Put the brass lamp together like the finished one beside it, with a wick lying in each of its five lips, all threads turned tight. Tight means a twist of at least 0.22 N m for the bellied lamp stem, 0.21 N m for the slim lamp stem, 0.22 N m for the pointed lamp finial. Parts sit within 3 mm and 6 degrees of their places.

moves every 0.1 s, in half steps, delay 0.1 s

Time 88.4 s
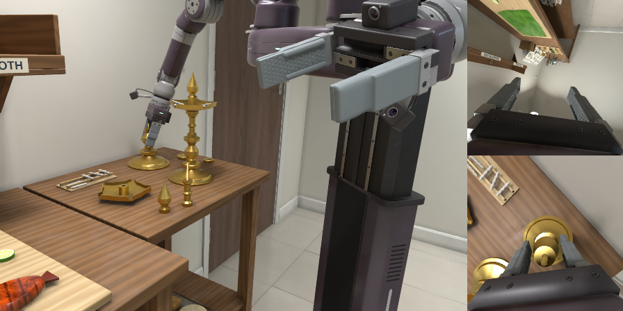C516 R433582560471595487459500591058e479471538 L511507330414532460546513412094e562420352

R500498500500498500500
R502500499502484496500
R503500498507464490500
R503498498513436485500
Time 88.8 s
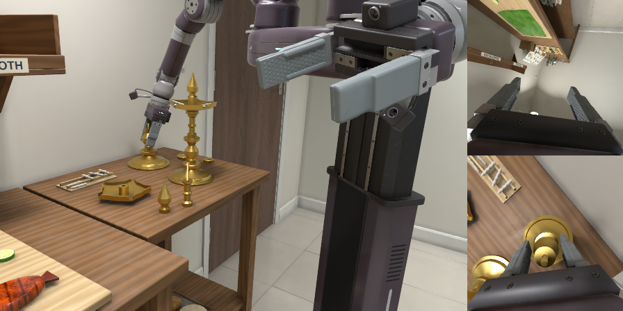C516 R433583560474596486452500588058e478472539 L511507330414532460546513412094e562420352

R505496496517414482500
R504496499522404483500
R506496501525400486500
R504496502524400492500
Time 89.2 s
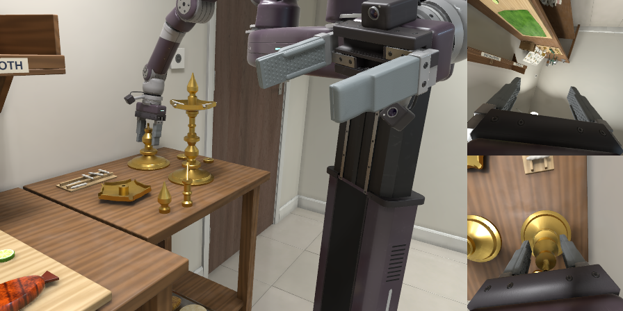C516 R434582560494599489410499543058e472472538 L511507330414532460546513412094e562420352

R504494502520400497500e493498478
R503496500514402499500
R501496502507402500500
R500498500503402500500
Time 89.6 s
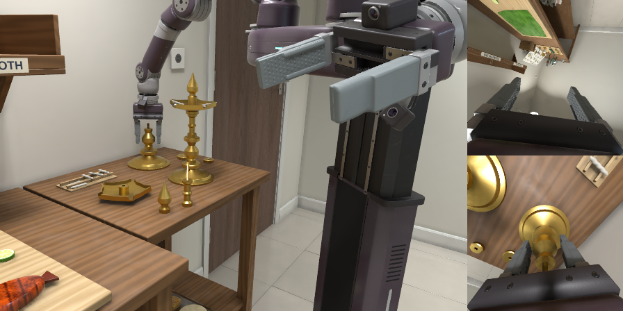C516 R434582561500600500404500472058e470471534 L511508330414532460546513412094e562420351

R500498500500400500500
R502500499502400499500
R502500499502400499500
R502498499500400500500
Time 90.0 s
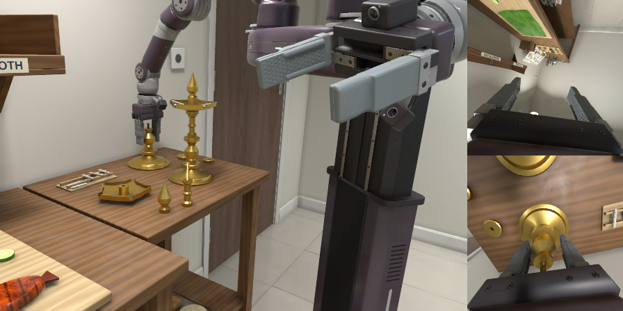C516 R434582561500600500447500415058e470471534 L511507330414532460546513412094e562420351

R502498499500400500500
R503498500503400500500e505504496
R501498502503398500500
R500498500501398502500
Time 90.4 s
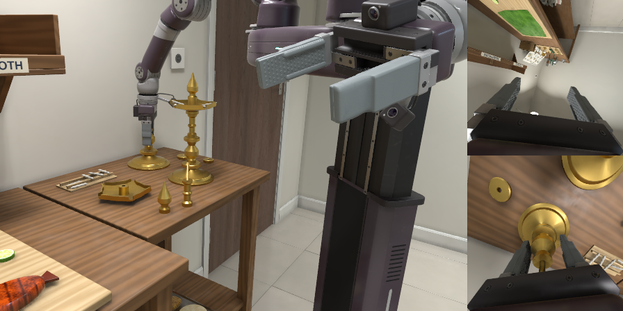C516 R434582561500600500508500400058e470471534 L511508330414532460546513412094e562420351

R500498500500400500500
R502500499502400499500
R502500499503400500500
R502498499503400500500
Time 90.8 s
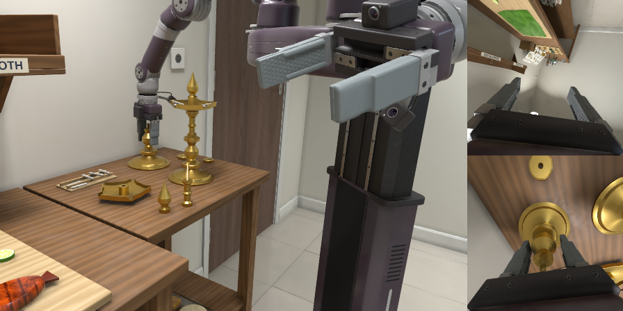C516 R434582561500600500579499438058e470471534 L511507330414532460546513412094e562420351

R501498502503400500500
R500498500500398500500
R502498499500400500500
R502498499503400500500e505504496
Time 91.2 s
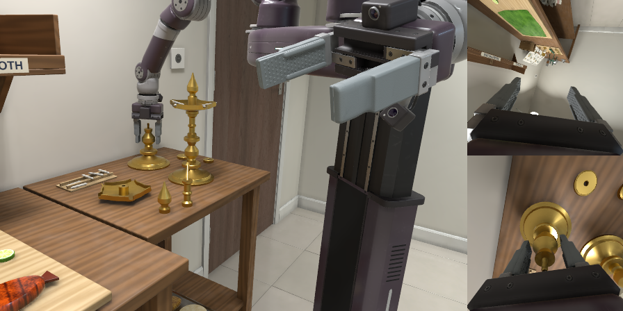C516 R434582561500600500600500497058e470471534 L511508330414532460546513412094e562420351

R501498502503402500500
R502498499500432500500
R500498500500472500500
R500500500500494500500
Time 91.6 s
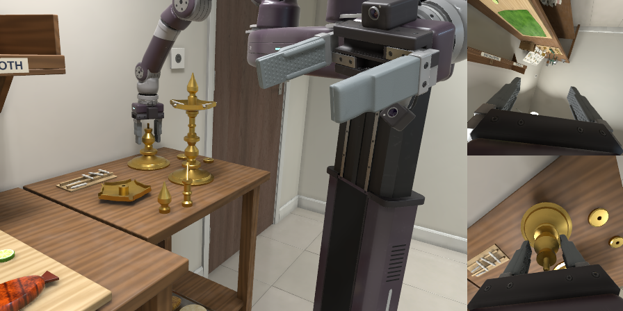C516 R434581561500600500580500559058e470471533 L511507330414532460546513412094e562420352

hold
R503498500
hold
hold
hold
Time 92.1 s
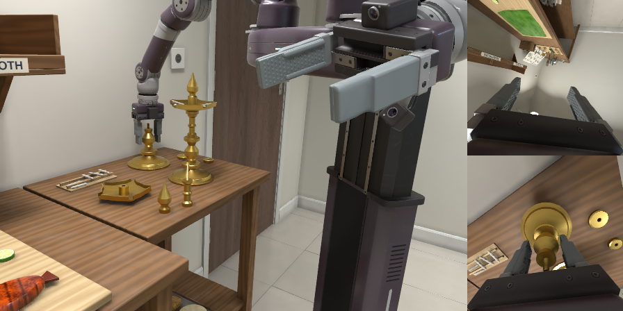C516 R434582561500600500580500560058e470471533 L511508330414532460546513412094e562420352

R503498500500500500482
R505498504500508500500
R502498503500544500500
R501498502498586501500
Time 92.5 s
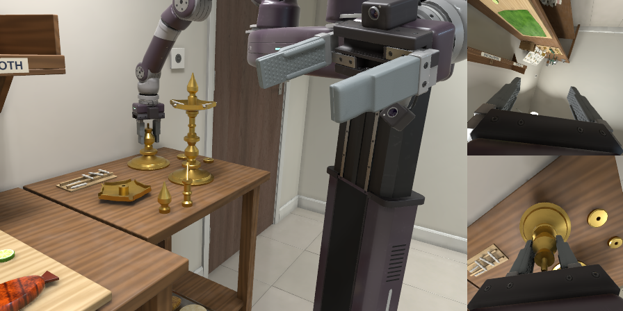C516 R434581561500600500583500556044e470471534 L511508330414532460546513412094e562420352

R501500502498608501500
R504500502498612501500
R504500502498610501500
R504500502497610500500e504502499
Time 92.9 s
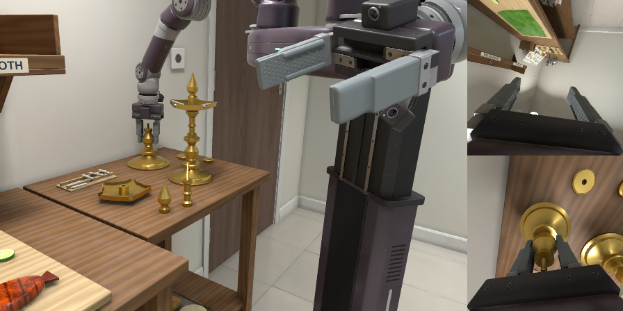C516 R434582561500600500600500494044e470471534 L511508330414532460546513412094e562420352

R507500502499612498500
R507500502499612498500
R508500501499612498500
R508500501497612500500
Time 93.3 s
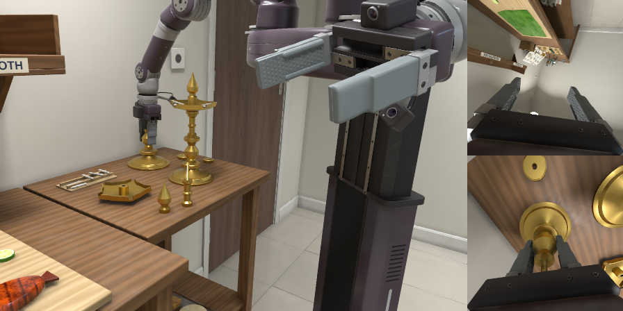C516 R434582561499600500557500418044e470471534 L511508330414532460546513412094e562420352

R510500500497610500500
R509500498496604498500e504502499
R509498498498566497500e503504498
R509498498499526498500e503502498
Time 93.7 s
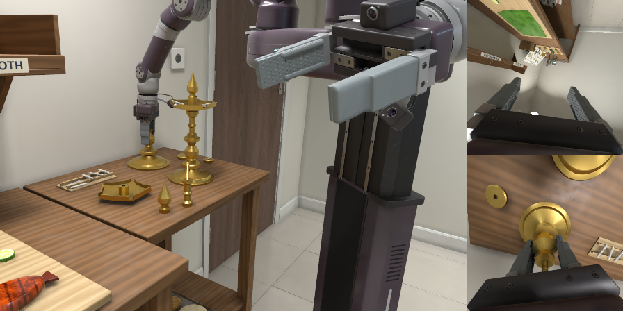C516 R434582562499600500485500401044e470470534 L511508330414532460546513412094e562420352

hold
hold
R503498500500500500500
hold
hold
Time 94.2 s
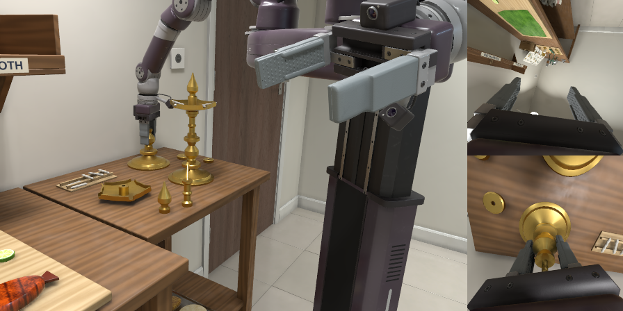C516 R434582562499600500480500402044e470471534 L511508330414532460546513412094e562420352

hold
R502498499500500500500
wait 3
R503498500500496500511
R506498498499482498500
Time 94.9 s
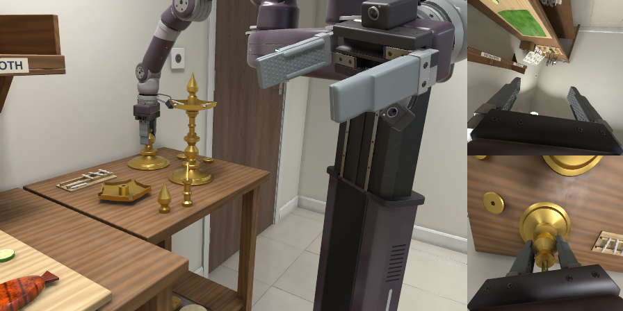C516 R434582562499600500480500402044e470471534 L511507330414532460546513412094e562420352

R508498497499464498500
R506498498502436499500
R503500500502412499500
R500498500502398499500
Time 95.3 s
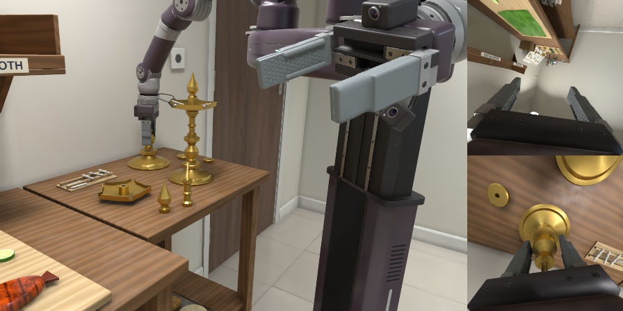C516 R434582561500600500498500400055e470471534 L511508330414532460546513412094e562420352

R500498500500398500500
R502498499501398502500
R503500500503398500500
R503498500503396500500
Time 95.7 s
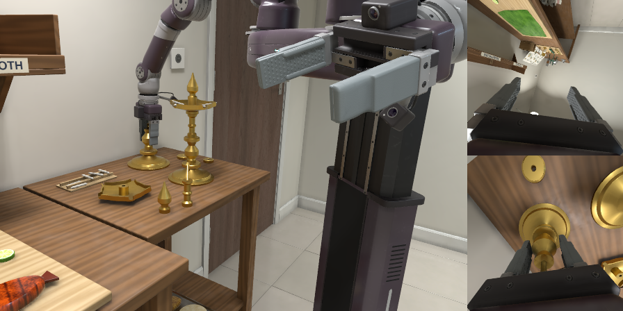C516 R434582561500600499572500430055e470470534 L511508330414532460546513412094e562420352

R502498499502396499500e503502498
R500498500500398500500
R500500500500396500500
R500498500503396500500
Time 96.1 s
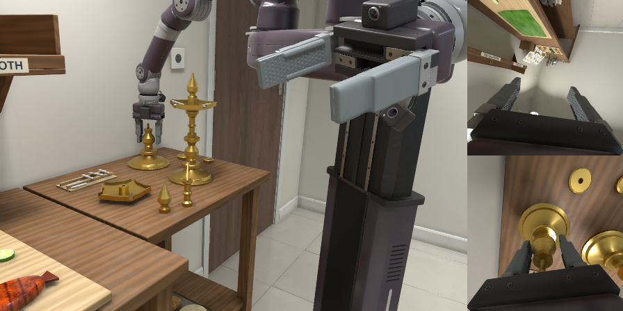C516 R435582561500600500600500498055e470471534 L511508330414532460546513412094e562420352

R502498499503408500485
R502498499500456500500
R502498499498512501500
R503500500498560501500
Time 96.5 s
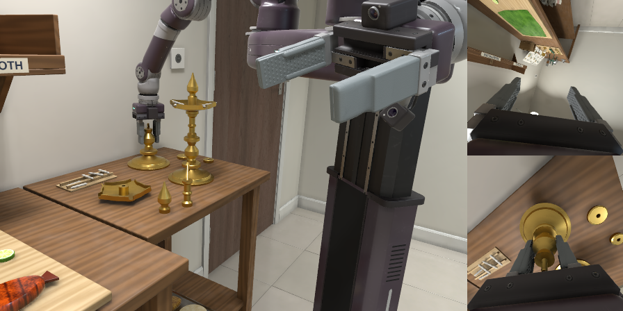C516 R434582561500600500584500553043e470470534 L511508330414532460546513412094e562420352

R503500500500586500500e503502498
R503500500500576500500
R503500500498552501500
R503500500498536501500
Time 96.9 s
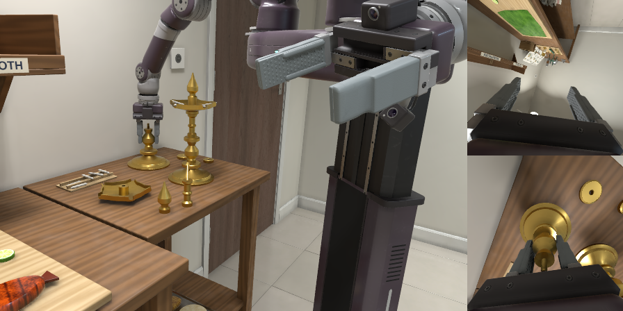C516 R434582561500600500600500508044e470471534 L511508330414532460546513412094e562420352

R504500502500534500500
R506498501500534500500
R506498501500540500500
R506500501497564500500
